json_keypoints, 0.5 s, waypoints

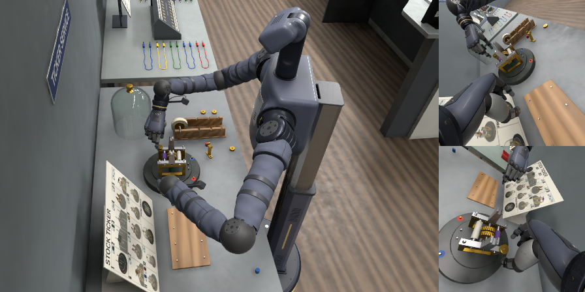R 493 -68 162, 0 0 -100, 13 99 0, 32, tips 15 14 125, 15 79 126, 6 44 75, -10 40 66, -21 39 59. L 394 215 153, 0 0 -100, -23 97 0, 15, tips 15 -25 124, 15 -68 126, 6 -43 74, -10 -40 66, -21 -39 60. Base. Camera 251 1100 1311, -1 -72 -70, -99 -7 8
{"right": {"points": [493.0, -67.8, 281.6, 489.7, -93.8, 161.7, 496.7, -42.4, 161.5], "thumb": [15.0, 14.5, 124.6], "index": [15.0, 79.1, 125.5], "middle": [5.9, 43.7, 74.6], "ring": [-10.0, 40.0, 65.7], "little": [-21.1, 39.4, 59.4]}, "left": {"points": [393.2, 214.7, 272.5, 389.7, 232.0, 152.5, 397.8, 197.7, 152.5], "thumb": [14.7, -25.4, 124.3], "index": [15.3, -67.9, 125.8], "middle": [6.4, -43.5, 74.3], "ring": [-9.8, -40.3, 65.9], "little": [-21.4, -39.0, 59.8]}, "base": [0.0, 0.0, 0.000]}

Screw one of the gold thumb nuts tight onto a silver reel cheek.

{"right": {"points": [493.1, -67.8, 281.7, 485.5, -125.5, 161.8, 501.2, -10.6, 161.6], "thumb": [14.9, -12.5, 123.5], "index": [23.2, 105.5, 124.3], "middle": [6.1, 102.3, 125.3], "ring": [-10.1, 40.8, 64.8], "little": [-20.8, 39.6, 59.3]}, "left": {"points": [393.2, 214.7, 272.5, 389.7, 231.9, 152.5, 397.8, 197.8, 152.5], "thumb": [14.9, -25.6, 124.3], "index": [15.2, -67.8, 125.8], "middle": [6.4, -43.5, 74.5], "ring": [-9.9, -40.2, 65.9], "little": [-21.6, -39.1, 59.4]}, "base": [0.1, 0.0, 0.000]}
